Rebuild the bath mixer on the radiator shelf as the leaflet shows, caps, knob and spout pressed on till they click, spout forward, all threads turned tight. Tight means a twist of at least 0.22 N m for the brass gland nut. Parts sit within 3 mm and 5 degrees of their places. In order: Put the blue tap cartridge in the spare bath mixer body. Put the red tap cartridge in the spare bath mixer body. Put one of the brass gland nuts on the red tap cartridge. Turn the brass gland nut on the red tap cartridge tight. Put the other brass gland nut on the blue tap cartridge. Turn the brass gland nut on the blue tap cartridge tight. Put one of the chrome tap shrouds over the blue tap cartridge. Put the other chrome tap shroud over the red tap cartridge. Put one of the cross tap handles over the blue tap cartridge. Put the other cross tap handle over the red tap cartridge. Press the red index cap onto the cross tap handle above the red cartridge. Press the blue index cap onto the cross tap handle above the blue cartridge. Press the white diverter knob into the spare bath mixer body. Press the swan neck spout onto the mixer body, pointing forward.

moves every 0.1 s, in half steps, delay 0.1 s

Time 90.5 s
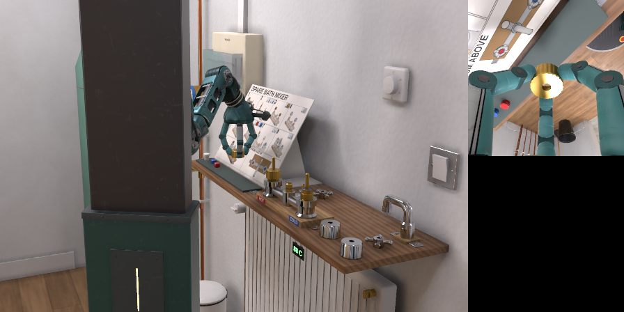C514 R505602671500600501416501445033t500477652i521512651m477513652e466578611

R549456399498526499500
R551460398498528499500
R551464398498528499500
R552470396497530501500
R550474395497534501500
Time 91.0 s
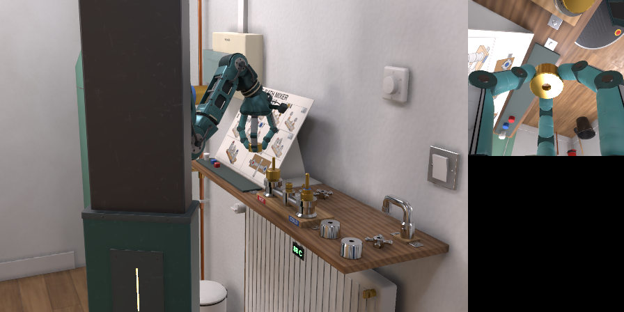C514 R518592646500600501406501466033t500477652i521512651m477513652e468580604

R553480394498536499500
R553484394498536499500
R553490392498536499500
R553492392498536499500
R553496392498536499500
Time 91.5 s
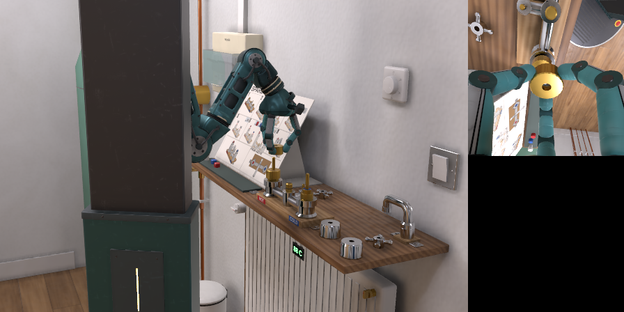C514 R531588619500600501400500497033t500477652i521512651m477513652e473579599

R553500392498534499500
R553500394498532499500
R550502400498530499500
R541512417498524499500
R530522441498516499500
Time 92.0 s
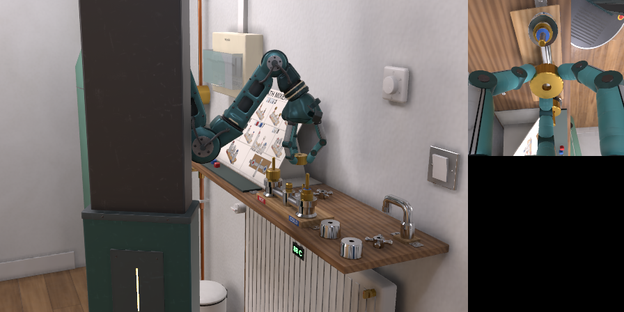C514 R543588592500600501403500525033t500477652i521512651m477513652e480578593

R516534470
R506536490i471484482m532480479
R501524498i471484482m532480479
R500508500498500499500i471484482m532480479
Ri471484482m532480479
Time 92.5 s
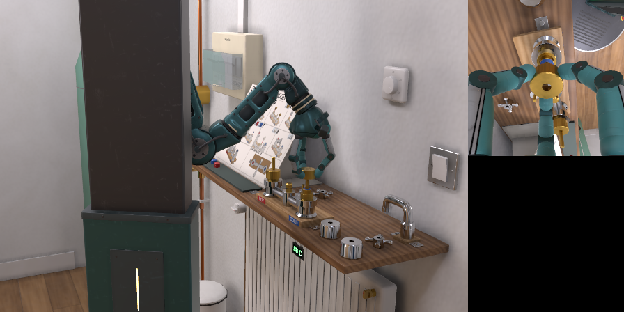C514 R546594586500600500404500529033t500477652i521512651m477513652e479579591

Ri471484482m532480479
Ri471484482m532480479
Ri471484482m532480479
Ri471484482m532480479
R501500503i471484482m532480478
Ri471484482m532480478
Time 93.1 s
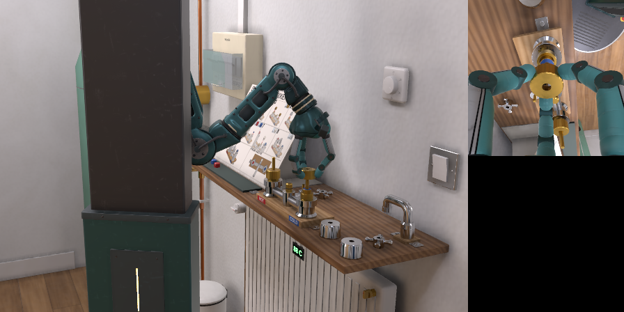C514 R546594586500600500404500529033t500477652i521512651m477513652e478579591

Ri471484482m532480478
Ri471484482m531480479
Ri471484482m531480479
R497500497i471484482m531480479
R497504492i471484482m531480479
Ri471484482m531480478
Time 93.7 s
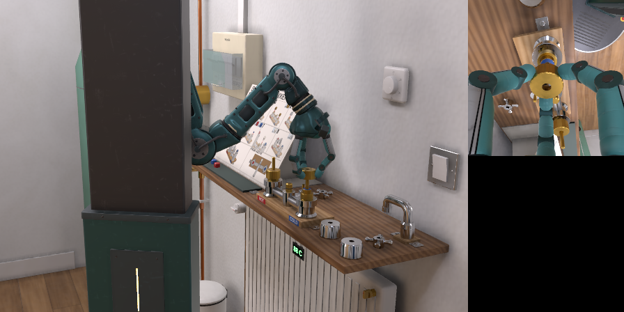C514 R546595586500600500404500529033t500477652i521512651m477513652e479579591

R499502497i471484482m531480478
Ri470484482m531480479
Ri470484482m531480479
Ri470484482m531480479
R500500500i470484482m531480479
R500502500i470484482m531479479
R501506503i470484482m531479479
R501510503i470484482m531479479
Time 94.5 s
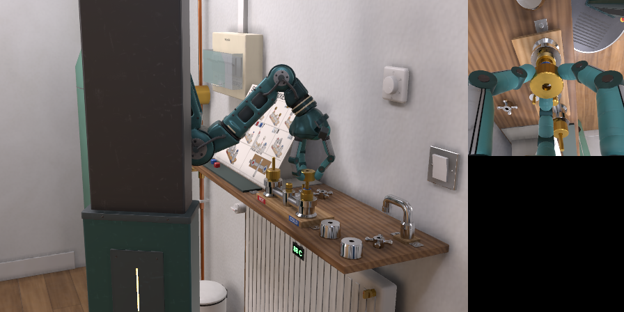C514 R546596586500600500404500529032t500477652i521512651m477513652e478579591

R500512500t499526487i470484482m531479479
R498512499i470484482m531479479
R498512499i470484482m531479479
R500512500i471484483m531479479
R500512500t499526487m531479479
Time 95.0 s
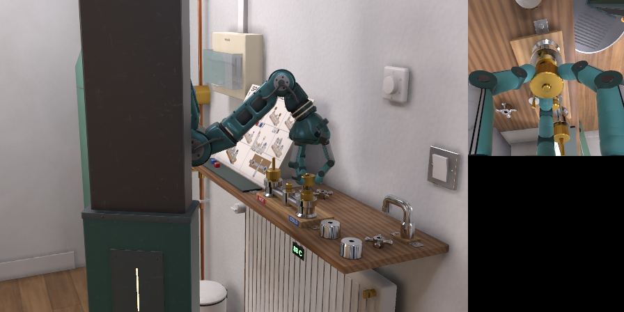C514 R546599586500600500404500529032t500477652i521512651m477513652e476579591

R500512500t499526487i470484482m531479479
R500512500t499526487i470484482m531479479
R500512500t499526487i470484482m531479479
R500510500t499526487i470484482m531479479
R500510500t499526487i470484482m531479478
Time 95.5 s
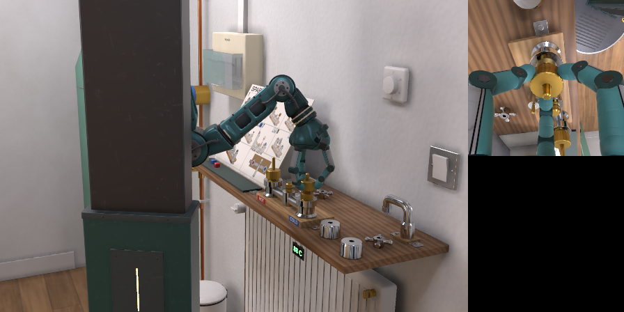C514 R546602586500600500404500529032t500477652i521512651m477513652e474580591

R500512500t499526487i470484482m531479478
R498512499t499526487i470484482m531479478
R498512499t499526487i470484482m531479479
R500510500500508500500t499526487i470484482m531479478
R500506500500536500500t499526487i471484482m531479478
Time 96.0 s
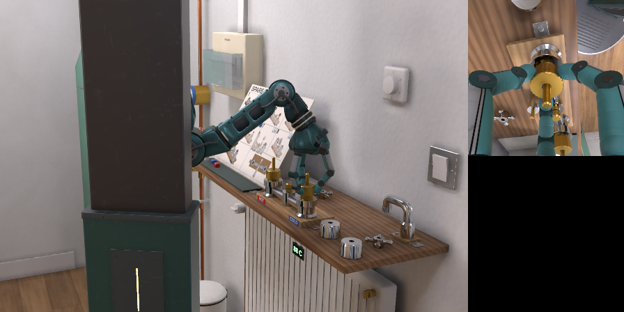C514 R546605586500600500404500530032t500477652i521512651m477513652e472580591

R500504500500564500500t499526487i471484482m531479479
R500504500500578500500t499526487i471484483m531479479
R499504502500570500500t499526487i471484483m531479479
R500504500499542502500t499526487i471484483m531479479
R502504501499516502500t499526487i471484483m531479479
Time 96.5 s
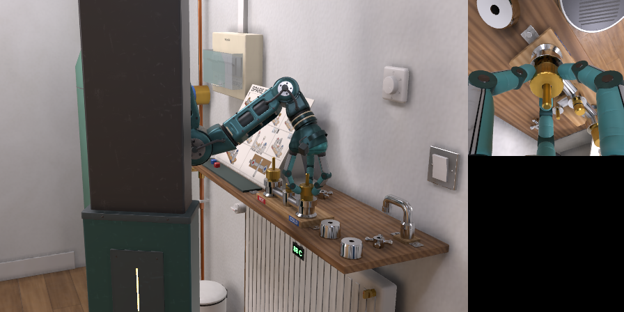C514 R546605586501600500432501573032t500477652i521512651m477513651e476579592

Rt499526487i471484483m531479479
Rt499526487i471484483m531479479
R502500501500500500500t499526487i471484483m531479479
Rt499526487i471484483m531479479
Ri471484482m531479478
Ri471484482m531479478
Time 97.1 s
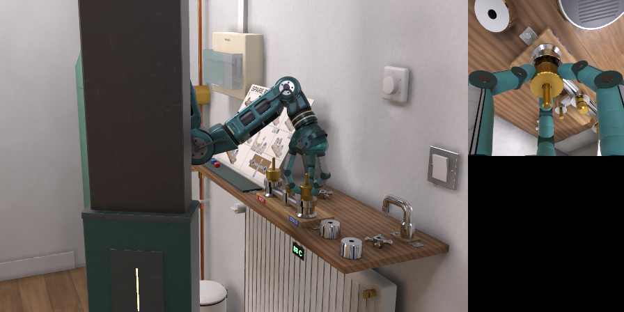C514 R546605586501600500434501575032t500477652i522512651m477513652e477579593

R500500500t499526487m531479479
Rt499526487m531479479
Rt499526487i471484483m531479479
Rt499526487i471484483m531479479
Rt499522489i475486486m527481483
R500502500t500510496i489494495m512491494
Rt500499500i500500501m500500501
Rt500499500i501500500m499500500
R501504503t500499500i501501500m499501500
Rt500498499i501501499m499501499
R500502500t500495500i503502500m497502500
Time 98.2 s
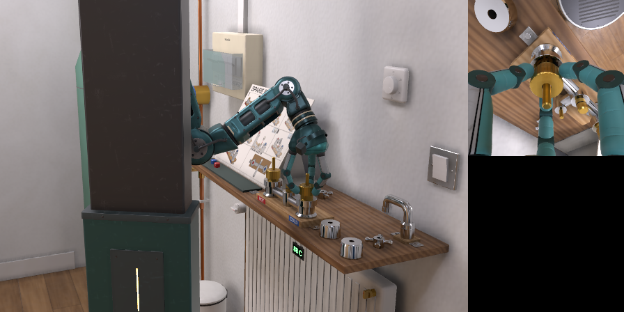C514 R546605586501600500434501575037t500474652i524514652m475514652e477579593

Rt500489500i508505500m493504500
Rt500491501m495503501
Rt500495500i505503500m496502500
R498500499
R468500494i500500501
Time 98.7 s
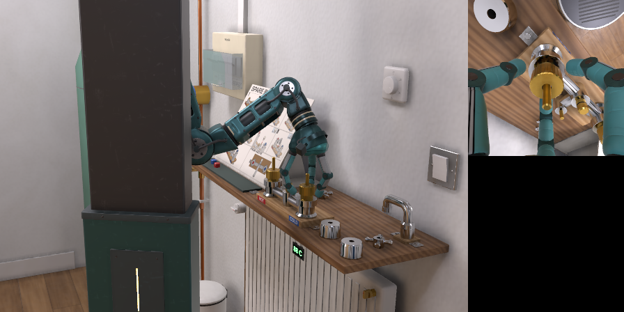C514 R546605586501600500434501575055t500464652i531518652m470518652e477579593

R432498486
R458498475
R523498468
R575500469
R596500475
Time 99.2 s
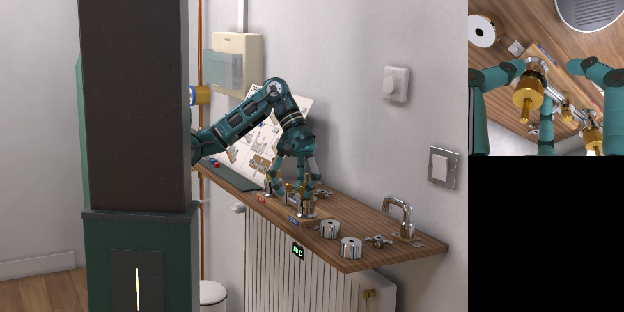C514 R540605582500600500434500575058t500464652i532518653m465520653e472580591

R571502506m511494499
R530500550m507496499
R489498582m502499500
R469498595i496498499
R455498560501500498500i488493497
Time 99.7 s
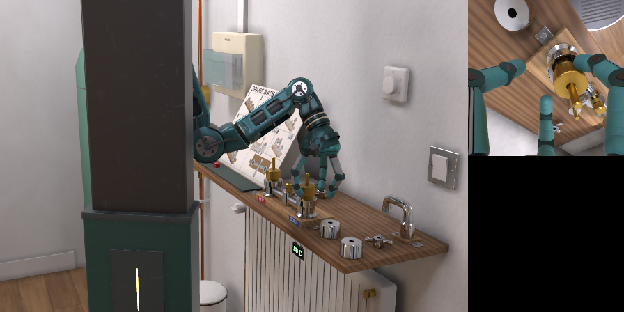C514 R552605586499600500434500575063t500464652i542524654m469518652e482578594

R444502499i493496498
R440502450i498499500
R432504426
R464502432t500511499i501501501
R524496451t500508499
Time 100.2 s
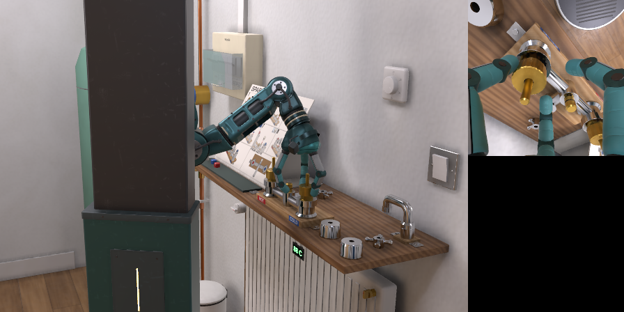C514 R540605587500600500433500574058t500459653i531518652m469518652e470580592

R572498470t500502500
R599500479t500499500
R579502507m512493498
R533502547
R487498577m502499500
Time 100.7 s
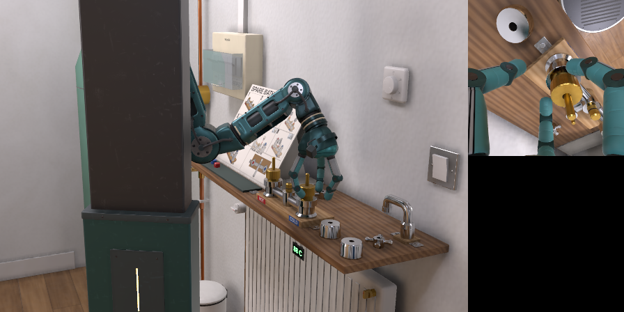C514 R553605581499600500433500574056t500464652i531518653m467519653e482578591

R465496594i495497499m499500500
R453496563i488493498
R444502506i492495498
R441504453i498499499
R436504423
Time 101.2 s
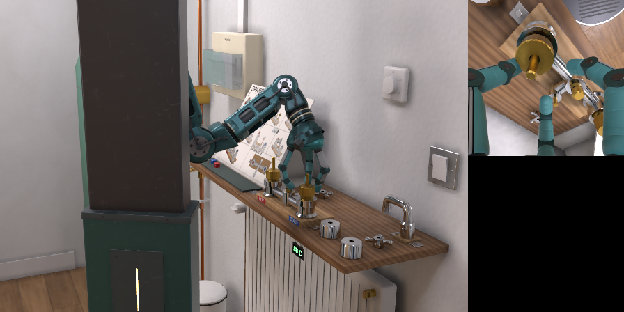C514 R545604594502600499433502574058t500459653i531518652m469518652e476579595

R464502428t500512498
R521496448t500508499i501501501
R569498471t500502500
R598500481t500499500
R581504508m513493498
